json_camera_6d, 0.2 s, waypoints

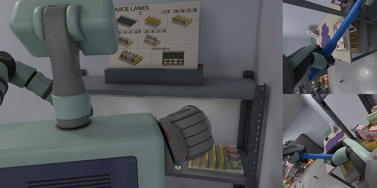R -220 211 963, -74 22 -63, -66 -5 75, 7, tips 11 27 104, 16 50 105, 3 45 105. L -326 220 863, -32 92 -23, 68 5 -73, 0, tips 13 -39 102, 19 -43 104, 4 -41 104. Base. Camera 648, -4 -96 -29
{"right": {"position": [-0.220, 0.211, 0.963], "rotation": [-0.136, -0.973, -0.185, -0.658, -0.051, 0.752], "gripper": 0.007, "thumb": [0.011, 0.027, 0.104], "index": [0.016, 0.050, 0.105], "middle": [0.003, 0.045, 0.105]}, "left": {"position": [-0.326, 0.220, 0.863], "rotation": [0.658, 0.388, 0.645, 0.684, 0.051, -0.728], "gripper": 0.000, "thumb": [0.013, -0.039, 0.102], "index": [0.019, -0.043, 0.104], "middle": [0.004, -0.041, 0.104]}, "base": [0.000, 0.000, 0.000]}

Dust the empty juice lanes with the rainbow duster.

{"right": {"position": [-0.249, 0.217, 0.948], "rotation": [-0.152, -0.974, -0.166, -0.749, 0.004, 0.663], "gripper": 0.000, "thumb": [0.014, 0.046, 0.097], "index": [0.016, 0.036, 0.099], "middle": [0.004, 0.042, 0.103]}, "left": {"position": [-0.341, 0.228, 0.835], "rotation": [0.590, 0.376, 0.715, 0.775, -0.013, -0.632], "gripper": 0.001, "thumb": [0.015, -0.052, 0.096], "index": [0.017, -0.033, 0.099], "middle": [0.004, -0.037, 0.102]}, "base": [0.000, 0.000, 0.000]}
